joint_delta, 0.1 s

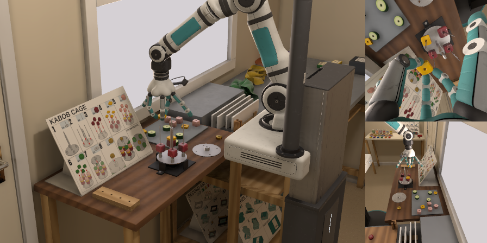R joints -9 15 116 -1 49 -84, 516 75 1069, 1 -1 -100, -6 100 -1, 29, tips 0 -23 147, 106 -35 135, 13 18 148, -13 18 147, -104 -34 137. Torso joints 754. Base. Camera -640 1687 1918, 50 -76 -41, -84 -55 0

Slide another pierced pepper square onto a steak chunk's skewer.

R468490503505509559485t500504499i497501502m498496498r501497499l497499497
